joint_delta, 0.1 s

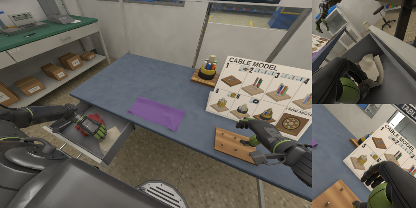R joints 75 77 -90 141 25 -52 69, 423 -205 899, 32 10 -94, 90 28 34, 43, tips 15 18 124, 21 76 125, 4 76 125, -12 76 122, -28 78 109. L joints 21 81 -65 71 150 -78 -136, 244 441 691, -3 -32 -95, 6 95 -32, 0, tips 16 -45 121, 21 -60 125, 4 -60 124, -13 -56 121, -27 -58 109. Torso joints 351. Base. Head 22 48. Camera 93 31 1318, 62 25 -74, 37 -93 0

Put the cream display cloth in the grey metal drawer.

R500500500500500500500499t500499500i500500500m500501500r500500500l500500500 L504486504456493472489500t501488495i499512496m500503499r500500500l500500500 B500500500
